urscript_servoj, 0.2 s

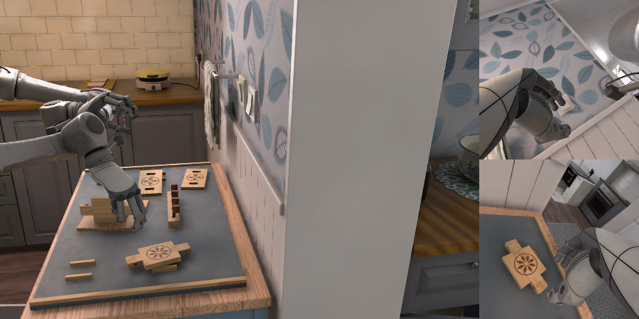R joints 69 64 -75 117 49 -93 112, 664 -298 959, 1 1 -100, 74 -67 0, 47, tips 13 19 134, 26 82 135, 7 82 135, -11 44 71. L joints 68 30 -76 117 -28 -84 91, 637 -79 1138, 85 -23 -47, -45 13 -88, 34, tips 14 -26 134, 25 -76 135, 7 -76 135, -11 -43 72. Torso joints 698. Base. Camera 893 -1191 1467, 4 93 -37, 100 -4 0
servoj([1.2090, 1.1212, -1.3036, 2.0374, 0.8505, -1.6161, 1.9476]) # right
rq_move(140) # right
set_thumb([0.013, 0.019, 0.134]) # right
set_index([0.026, 0.082, 0.135]) # right
set_middle([0.007, 0.082, 0.135]) # right
set_ring([-0.011, 0.044, 0.071]) # right
servoj([1.1932, 0.5238, -1.3349, 2.0457, -0.4817, -1.4685, 1.5882]) # left
rq_move(172) # left
set_thumb([0.014, -0.026, 0.134]) # left
set_index([0.025, -0.076, 0.135]) # left
set_middle([0.007, -0.076, 0.135]) # left
set_ring([-0.011, -0.043, 0.072]) # left
set_torso([0.698])
set_base([0.000, 0.000, 0.0000])

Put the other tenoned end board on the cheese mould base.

servoj([1.2006, 1.0362, -1.3359, 1.9356, 0.8886, -1.7311, 2.1555]) # right
set_thumb([0.014, 0.019, 0.134]) # right
servoj([1.1957, 0.5245, -1.3326, 2.0471, -0.4782, -1.4685, 1.5866]) # left
set_index([0.025, -0.075, 0.135]) # left
set_middle([0.007, -0.075, 0.135]) # left
set_ring([-0.011, -0.043, 0.071]) # left
set_torso([0.696])
set_base([0.000, 0.000, -0.0002])
